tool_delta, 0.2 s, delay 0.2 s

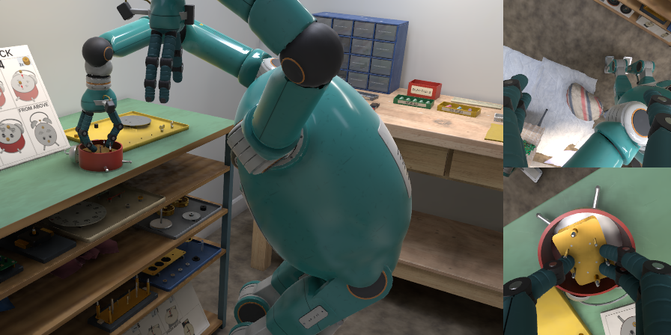R -357 501 1427, -1 100 0, -80 0 -60, 28, tips 0 -23 145, 12 22 146, -12 21 146. L -129 232 991, 0 100 0, 11 0 99, 126, tips 0 75 145, 12 -74 147, -12 -74 147. Base. Camera 559, 2 36 93, 100 -6 0

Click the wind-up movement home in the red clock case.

R500499482500500500529t500485500i500515500m500515500 L501500500 B500500500
